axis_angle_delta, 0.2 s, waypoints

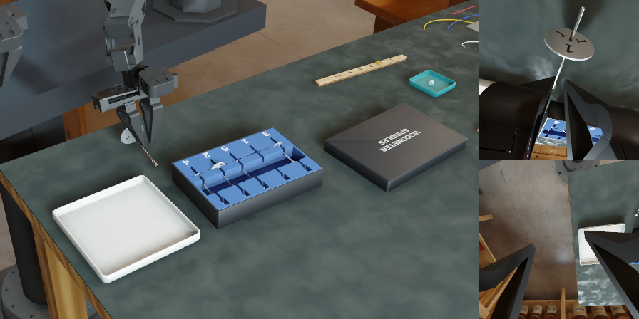R 406 -251 234, -2 -5 -100, 3 100 -5, 66. L 439 12 39, 29 -4 -96, 15 99 1, 13. Camera 1256 -595 744, -56 58 -60, 70 71 3

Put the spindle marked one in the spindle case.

right position: 0.0 0.0 0.0; rotation: 0.92 -0.32 -0.21 0.1
left position: -0.2 -0.3 -0.3; rotation: -0.58 -0.63 -0.51 0.6
